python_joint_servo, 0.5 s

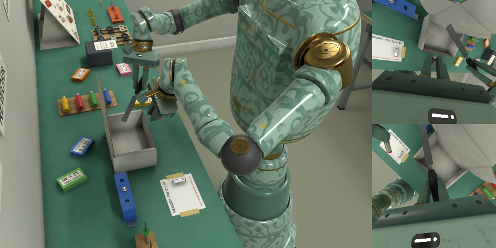R joints 49 36 -43 116 105 -121 -139, 439 -142 242, 16 28 -95, 86 -52 -1, 18. L joints 68 27 -73 113 89 -95 -63, 433 13 240, 24 -35 -90, 9 -92 38, 13. Torso joints 430. Base. Camera 616 898 984, -24 -72 -65, -96 29 3
right.servo_j([0.850, 0.633, -0.757, 2.018, 1.828, -2.113, -2.429])
right.gripper.move(0.018)
left.servo_j([1.189, 0.478, -1.274, 1.977, 1.553, -1.663, -1.101])
left.gripper.move(0.013)
torso.move(0.430)
base.move(0.000, 0.000, 0.000)

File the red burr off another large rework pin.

right.servo_j([0.850, 0.634, -0.757, 2.019, 1.828, -2.113, -2.428])
right.gripper.move(0.000)
left.servo_j([1.185, 0.278, -1.271, 1.852, 1.192, -1.547, -1.052])
left.gripper.move(0.000)
